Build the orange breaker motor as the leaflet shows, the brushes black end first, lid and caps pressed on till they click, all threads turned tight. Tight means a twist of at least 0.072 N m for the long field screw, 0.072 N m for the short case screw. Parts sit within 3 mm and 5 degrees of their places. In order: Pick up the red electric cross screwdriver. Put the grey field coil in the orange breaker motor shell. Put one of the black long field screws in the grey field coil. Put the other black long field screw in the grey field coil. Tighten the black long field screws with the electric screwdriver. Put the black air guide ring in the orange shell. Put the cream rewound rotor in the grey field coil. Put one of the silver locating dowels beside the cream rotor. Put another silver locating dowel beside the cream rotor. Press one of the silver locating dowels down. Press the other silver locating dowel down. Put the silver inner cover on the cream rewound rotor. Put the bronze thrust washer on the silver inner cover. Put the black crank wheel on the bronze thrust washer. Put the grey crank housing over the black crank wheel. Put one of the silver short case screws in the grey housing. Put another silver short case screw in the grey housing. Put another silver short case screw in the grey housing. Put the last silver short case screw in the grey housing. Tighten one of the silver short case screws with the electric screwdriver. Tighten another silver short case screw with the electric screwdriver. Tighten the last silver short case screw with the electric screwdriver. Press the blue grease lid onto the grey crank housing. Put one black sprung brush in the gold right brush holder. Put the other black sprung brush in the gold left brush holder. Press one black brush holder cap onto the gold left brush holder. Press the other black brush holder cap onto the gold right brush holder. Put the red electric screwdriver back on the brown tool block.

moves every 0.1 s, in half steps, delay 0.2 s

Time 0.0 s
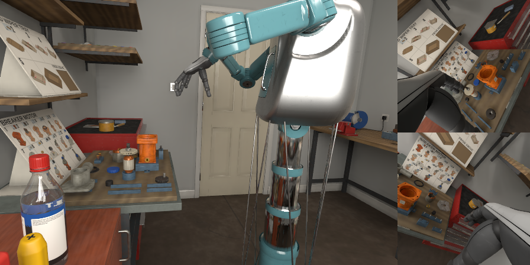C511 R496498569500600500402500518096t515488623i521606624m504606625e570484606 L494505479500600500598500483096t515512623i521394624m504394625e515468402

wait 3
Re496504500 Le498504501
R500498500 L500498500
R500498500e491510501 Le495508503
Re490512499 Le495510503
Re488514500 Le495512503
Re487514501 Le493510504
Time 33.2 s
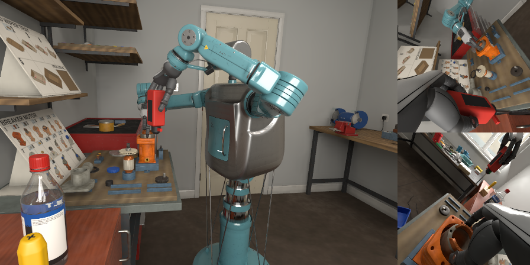C511 R442553513501600498517498402031t514516624i516579625m506545563e441526605 L467514430474594478564500423036t515479624i522429626m504428626e554501406

R500498500t504536490i503462488
Rt501513498i501486498
Rt499500500i502501500
Rt499499500i502502501
Rt499499500i501502500
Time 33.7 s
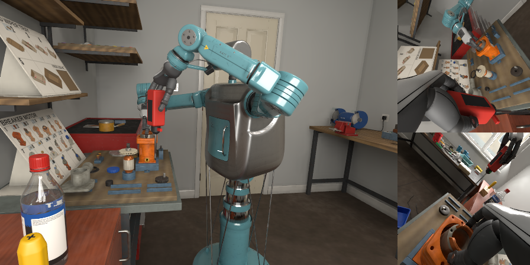C511 R442553513501600498517498402033t515514625i515580625m506545563e441526605 L467514430474594478564500423036t515479624i520428626m504428626e554501406

Rt500498500i501502500
Rt500492500i500507500m500499505
Rt501489499i500510500m500499506
Rt501488499i499506500m500501507
Rt501489500i499501500m500500506
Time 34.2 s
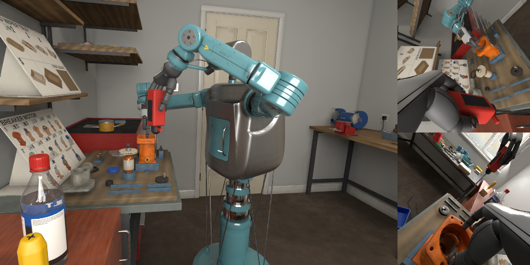C511 R442552513500600498517498402038t514512624i516587626m506544566e441526605 L467514430474594478564500423036t515479624i520428626m504428626e554501406

Rt501490500i500498500m500500505
Rt501494500i500498500m500499504
hold
R500492500t500501500
R500480500
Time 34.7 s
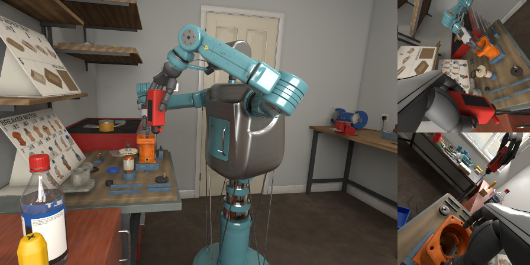C511 R442552513500600498517498402050t516501624i515588626m506544574e441526605 L467514430474594478564500423036t515479624i520428626m504428626e554501406

R500470500t500504500
R501470502t500504500
R500480500
hold
hold
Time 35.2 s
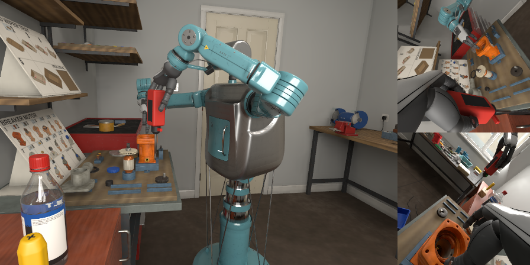C511 R442546513500600498517498402046t516505624i515588626m506543574e440523604 L467514430474594478564500423036t515479624i520428626m504428626e554501406

hold
Ri500501500m500500501
Rt499497501i502505501m500501512
Rt499490500i505511500m499509532
Rt500485499i506512499m499537547
Rt500486498i507513498m500560539
Rm501548520
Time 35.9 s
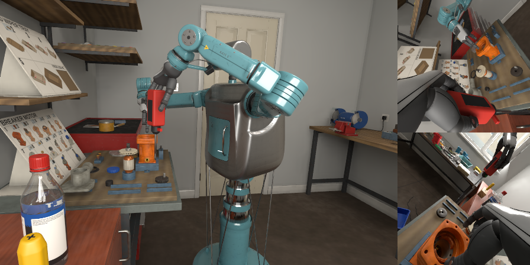C511 R442546513500600498517498402056t515499625i518595626m505546595e440523604 L467514430474594478564500423036t515479624i520428626m504428626e554501406

Rm501530503
Rm501513499
hold
hold
hold
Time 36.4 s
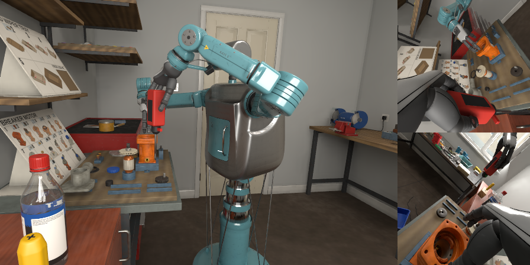C511 R442546513501600498517498402096t515488623i524606624m506604625e440523604 L467514430474594478564500423036t515479624i520428626m504428626e554501406

R512500530500488500500t500508502i500498501m500497500 Lt500474493i500518495
R519500561500474500500t500513501i500492501m500491500
R525500583501464502500t500517501i500488501m500488500
R529502588503460501500t500513500i500488500m500488500
R527522585503460501500t500512500i500489500m500488500
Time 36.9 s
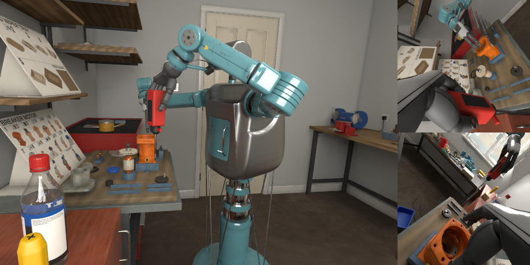C511 R445546521500600498529498404089t515497624i524601625m506601625e442524612 L467514430474594478564500423036t514480624i520429626m504428626e554501406

R523544575502464499500t500513500i500488500m500488500
R518564559502474499500t500513500i500487500m500488500
R514576541502482499500t500511500i500488500m500488500
R511574529503486501500t500509500i500488500m500488500e520516528
R508564524501488502500t500508500i500488500m500488500
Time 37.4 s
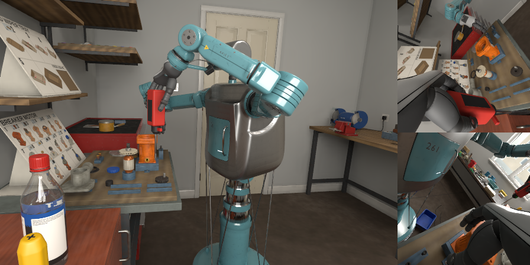C511 R451557541500600499556499417050t515516624i524581625m506582625e450529626 L467514430474594478564500423036t514480624i521429626m504428626e554501406

R506552522500490500500t500501500i500495500m500495500
R506542517502492499500t501508498i499496499m500496499
R504524510t500499500i500498500m500498500 Lt503474493
Rt500503500i500496500m500496500
R500500500t500499500i500501500m500500501
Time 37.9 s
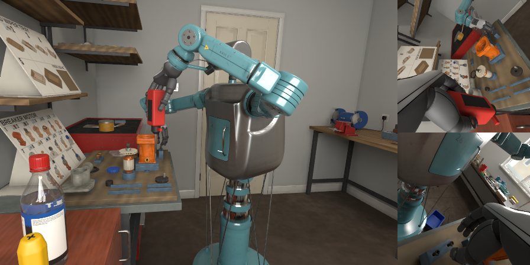C511 R453571546500600500564500423029t515526624i523570625m506570625e453532630 L467514430474594478564500423036t514480624i521429626m504428626e554501406

Rt501516496i499493498m500493497
R500500500t500501500i500499500m500498500
R500510500t501508499i500495500m500495499
R501520502t502516495i499491498m500491498
R501522502t500500501i500499500m500499500
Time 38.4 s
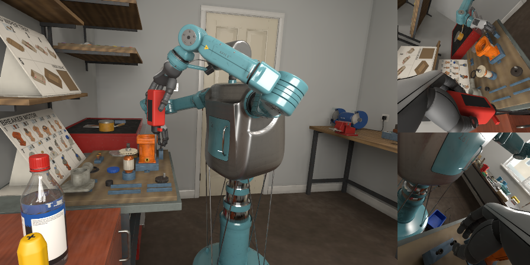C511 R453572546500600500564500423017t515532623i523565625m506565624e453532630 L467514430474594478564500423036t515480624i521429626m504428625e554501406

R500516500t499492502i501504501m500504501
R500508500t498485504i501507502
hold
Rm500501501
Rt500499500
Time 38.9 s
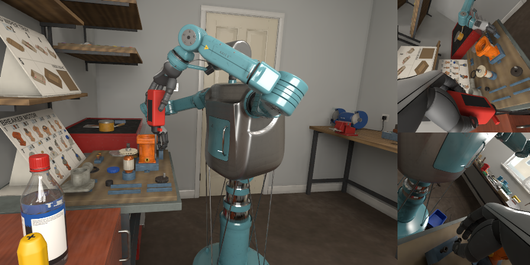C511 R453576546500600500564500423022t515529624i524566625m506566625e453533631 L467514430474594478564500423036t515480624i521429626m504428625e554501406

hold
Rt500505500i500496500m500497500
Rt500505500i500495500m500495500
Rt500505500i500495500m500495500
Rt500505500i500495500m500495500
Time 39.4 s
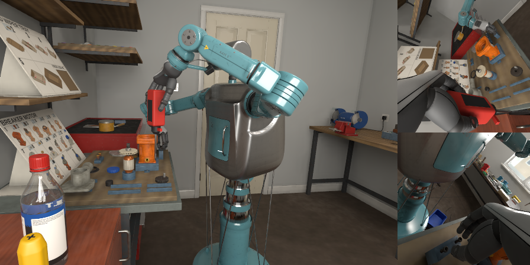C511 R453576547500600500564500423021t515529624i524565626m506565625e453533631 L467514430474594478564500423036t515480624i521429626m504428625e554501406

Rt500504500i500495500m500495500
Rt500504500i500494500m500495500
Rt500504500i500494500m500494500
Rt500504500i500494500m500494500
Rt500504500i500495500m500494500
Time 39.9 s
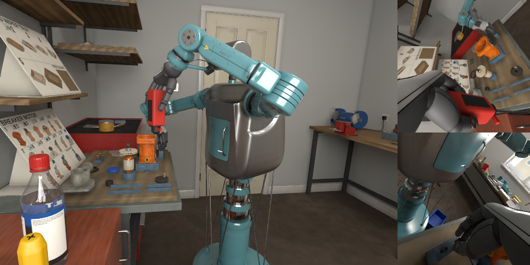C511 R453576547500600500564500423006t515536624i524557626m506557626e453533631 L467514430474594478564500423036t515480624i521429626m504428625e554501406

Rt500502499i500498499m500499499
R500502500t500503499
hold
Rt501505499i499498500m500498499
hold
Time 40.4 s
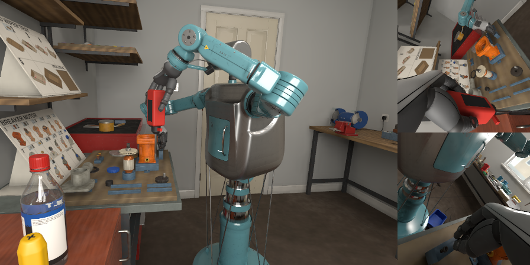C511 R453576547500600500564500423001t515537624i524553625m506554625e453533631 L467514430474594478564500423036t515480624i521429626m504428625e554501406

hold
hold
R500498500
R500488500
R500478500
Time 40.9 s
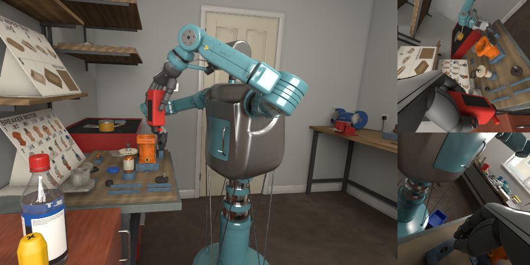C511 R453576546500600500564500423000t516538624i524553626m506554625e453533631 L467514430474594478564500423036t515480624i521429626m504428625e554501406

R500472500
R500468500
R501468502
R501470502
R500468500
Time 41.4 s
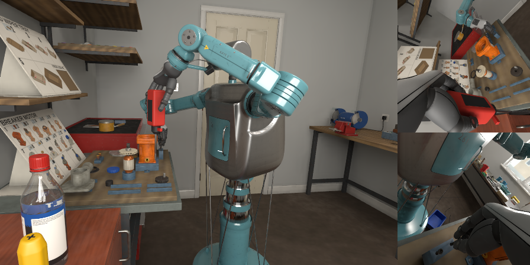C511 R453570546500600500564500423000t516538625i524553626m506554625e453531630 L467514430474594478564500423036t515480624i521429626m504428625e554501406

R499464498500502500500
R494450487500508500500
R490434476500514500500
R484418467500520500500e477468474
R481410462500524500500t499503499i500497499
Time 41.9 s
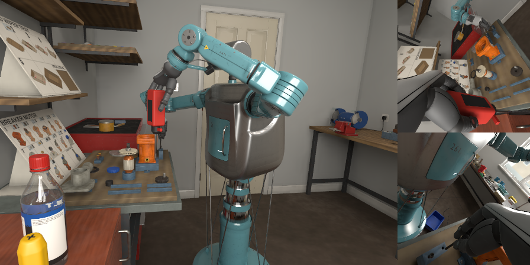C511 R452559545500600500561500421000t516538625i524553626m506554625e450527627 L467514430474594478564500423036t515480624i521429626m504428625e554501406

R476414454500532500500
R471428442499538498500
R466456429499546498500
R461482421498550501500
R459496419498552501500
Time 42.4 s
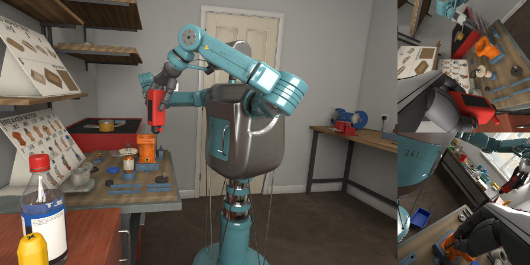C511 R446538532501600500536500407000t515538624i525552626m506554625e443519615 L467514430474594478564500423036t515480624i521429626m504428625e554501406

R462506423498552501500
R469526439499540503500 Lt503474493
R480546460499526503500
R491554482498514501500
R497548495
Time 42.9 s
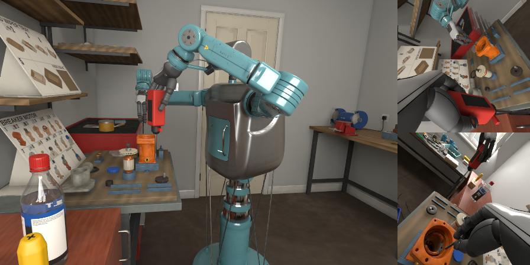C511 R436540513500600500495500400000t515538624i525552626m506554625e439518603 L467514430474594478564500423036t515480624i521429626m504428625e554501406

R498528501
hold
hold
Rt501504499m500498500
hold
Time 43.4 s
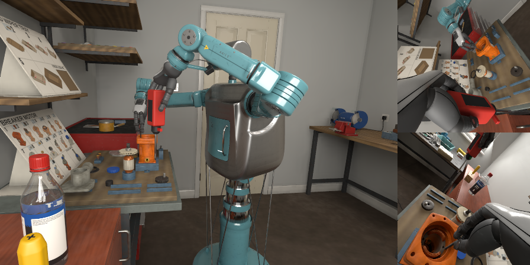C511 R435548512500600500491500400000t515538624i525552626m506554625e440522604 L467514430474594478564500423036t516480624i521429626m504428625e554501406

R503502501495500496500
R504504502489500493500e505506520
hold
hold
R500500500
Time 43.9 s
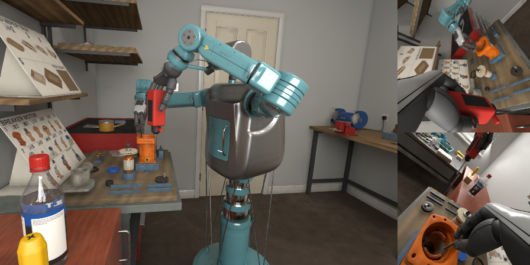C511 R436548512503600495491495401000t515538624i525552626m507554626e441523607 L467514430474594478564500423036t516480624i521429626m504428625e554501406

hold
hold
R496502498
R495506496
R496508498
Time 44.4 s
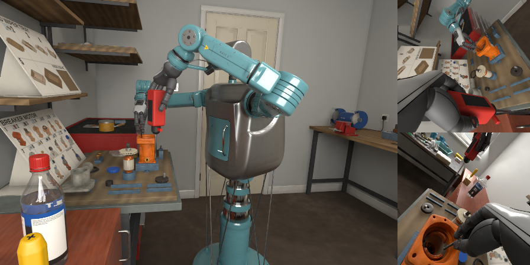C511 R436548512503600495491495401000t515538624i525552626m507554626e441523607 L467514430474594478564500423036t516480624i521429626m504428625e554501406

R497508499
R500506500
hold
hold
hold
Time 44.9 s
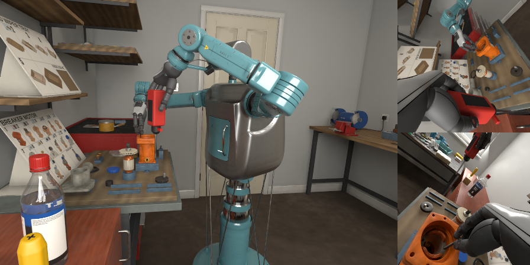C511 R435550511503600495491495401000t515538624i525552626m507554626e441524606 L467514430474594478564500423036t516480624i521429626m504428625e554501406

R502508503
R506514506
R506512506
hold
R500500500
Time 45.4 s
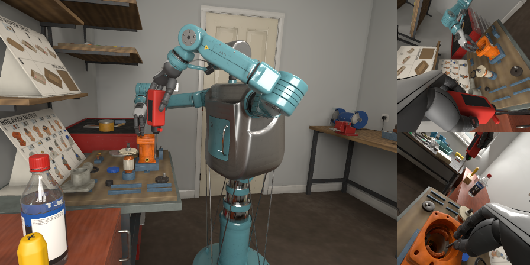C511 R436552512503600495491495401000t515538624i525552626m507554626e441525607 L467514430474594478564500423036t516480624i521429626m504428625e554501406

hold
Rt500503499i499498499
Rt500501500i500499500m500499500
Rt500499500i500501500m500501500
Rt500499500i500501500m500502500
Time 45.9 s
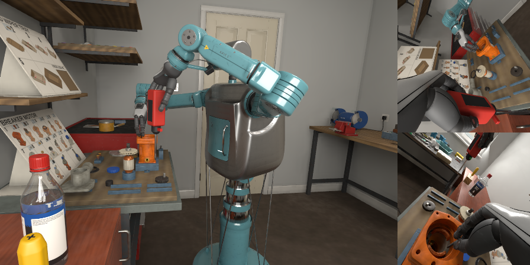C511 R436552512503600495491495401000t515538625i524553626m507554626e441525608 L467514430474594478564500423036t516480624i521429626m504428625e554501406

Rt500498500i500502500m500503500
Rt500498500i500503500m500503500
Rt500494500i500508500m500508500
Rt500495500
Rt500498500m500504500
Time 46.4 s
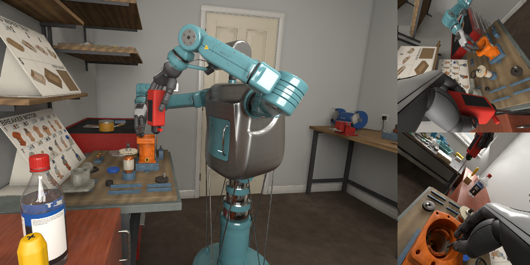C511 R436552512503600495491495401007t515535625i525556626m507558626e441525607 L467514430474594478564500423036t516480624i521429626m504428625e554501406

Ri499502500
R500496500
R500480500i499500499
R500466500
R503474501
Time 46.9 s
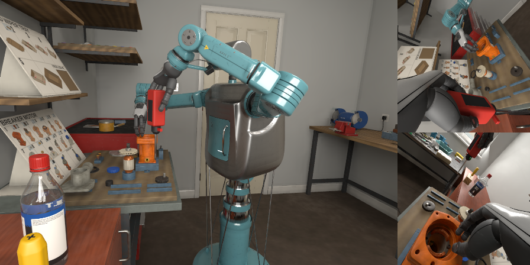C511 R436550512503600495491495401014t515532625i524561626m507562626e441524607 L467514430474594478564500423036t516480624i521429626m504428625e554501406

Lt501474493m500508498
R500498500
hold
R500500504500496500500t500498499i500502500m500502499
R508500521500478500500t500495499i500505500m500505499
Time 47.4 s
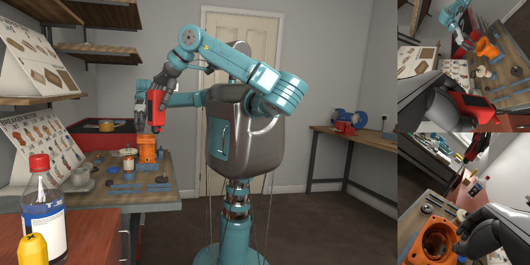C511 R436547512503600495491495401014t515532625i523561625m507562626e441522607 L467514430474594478564500423036t515480624i521429626m504428626e554501406

R514500541500458500500t500495500
R516500549501450502500m500503500
R517500551501448502500
R519500549503446501500
R519500549503446501500
